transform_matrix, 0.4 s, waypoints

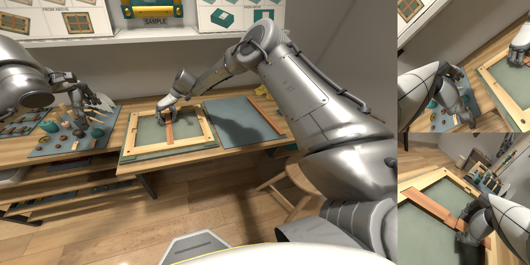R 688 19 36, -3 1 -100, -1 100 1, 30, tips 15 27 134, 26 73 136, 7 73 135, -11 73 132. L 614 279 200, 0 0 -100, -100 0 0, 104, tips 9 10 133, 25 -112 135, 6 -113 135, -11 -113 131. Base. Head -13 46. Camera 135 -17 499, 67 -16 -72, -23 -97 0
right matrix: -1.000 -0.009 -0.028 0.688 -0.009 1.000 0.007 0.019 0.028 0.007 -1.000 0.036; gripper: 0.030; thumb: 0.015 0.027 0.134; index: 0.026 0.073 0.136; middle: 0.007 0.073 0.135; ring: -0.011 0.073 0.132
left matrix: 0.000 -1.000 -0.003 0.614 -1.000 0.000 0.000 0.279 0.000 0.003 -1.000 0.200; gripper: 0.104; thumb: 0.009 0.010 0.133; index: 0.025 -0.112 0.135; middle: 0.006 -0.113 0.135; ring: -0.011 -0.113 0.131
base: 0.000 0.000 0.000
head: -0.230 0.800

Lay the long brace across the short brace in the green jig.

right matrix: -1.000 -0.009 -0.028 0.688 -0.009 1.000 0.007 0.019 0.028 0.007 -1.000 0.038; gripper: 0.039; thumb: 0.014 0.023 0.134; index: 0.025 0.078 0.136; middle: 0.006 0.078 0.135; ring: -0.011 0.079 0.132
